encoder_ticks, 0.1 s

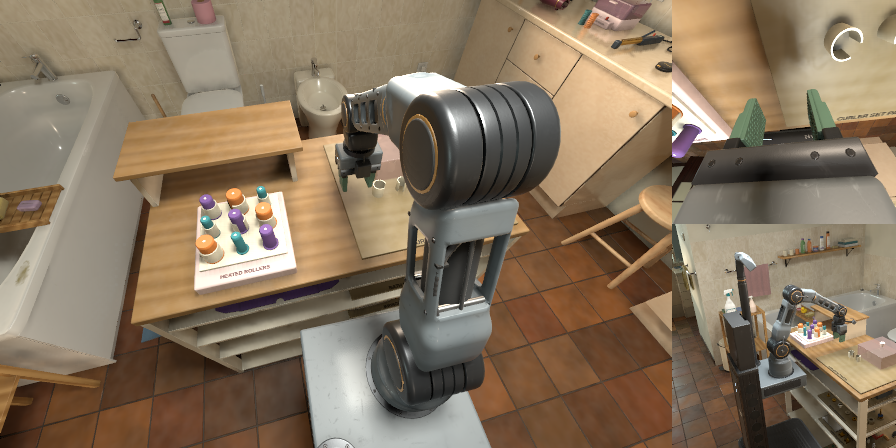R joints 0 15 109 1 56 -2, 474 4 115, -1 1 -100, 4 -100 -1, 53. Torso joints 443. Base. Camera 10 152 620, 56 -12 -82, -20 -98 0
2044,2217,3288,2054,2690,2025,53,443,0,0,2048

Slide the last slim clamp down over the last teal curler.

2119,2257,3252,2049,2685,1953,53,443,0,0,2048
